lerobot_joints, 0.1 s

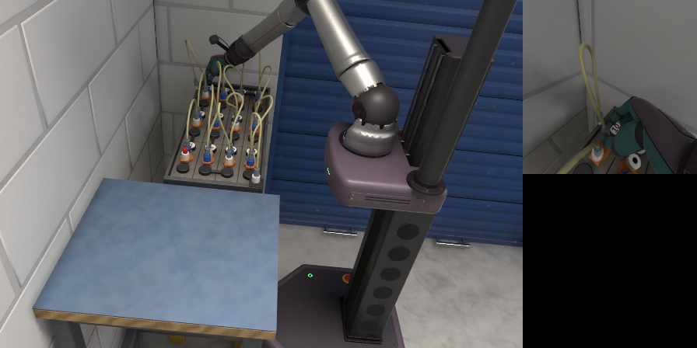R joints 56 59 7 73 56 6 -27, 551 -515 65, 46 15 -88, 31 -95 1, 2, tips 16 35 124, 16 59 125, 7 45 63, -10 43 56, -22 42 51. Torso joints 717. Base. Camera 344 962 792, -2 -79 -61, -100 -5 9
{"j1.pos": 56.0, "j2.pos": 59.1, "j3.pos": 6.9, "j4.pos": 73.0, "j5.pos": 56.4, "j6.pos": 6.3, "j7.pos": -27.4, "grip.pos": 2, "thumb_x.pos": 16.0, "thumb_y.pos": 35.2, "thumb_z.pos": 123.7, "index_x.pos": 16.4, "index_y.pos": 59.1, "index_z.pos": 125.0, "middle_x.pos": 6.6, "middle_y.pos": 44.6, "middle_z.pos": 63.0, "ring_x.pos": -10.1, "ring_y.pos": 43.3, "ring_z.pos": 55.8, "little_x.pos": -21.9, "little_y.pos": 42.1, "little_z.pos": 51.1, "t1.pos": 716.7, "forward.pos": 0.0, "left.pos": 0.0, "turn_left.pos": 0.0}

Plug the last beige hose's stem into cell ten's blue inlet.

{"j1.pos": 57.5, "j2.pos": 59.0, "j3.pos": 8.6, "j4.pos": 73.6, "j5.pos": 56.2, "j6.pos": 5.6, "j7.pos": -28.6, "grip.pos": 0, "thumb_x.pos": 18.2, "thumb_y.pos": 52.3, "thumb_z.pos": 117.7, "index_x.pos": 18.3, "index_y.pos": 43.0, "index_z.pos": 118.7, "middle_x.pos": 6.6, "middle_y.pos": 44.6, "middle_z.pos": 62.9, "ring_x.pos": -10.0, "ring_y.pos": 42.8, "ring_z.pos": 55.8, "little_x.pos": -21.5, "little_y.pos": 41.9, "little_z.pos": 51.1, "t1.pos": 716.7, "forward.pos": 0.2, "left.pos": -0.2, "turn_left.pos": 0.0}
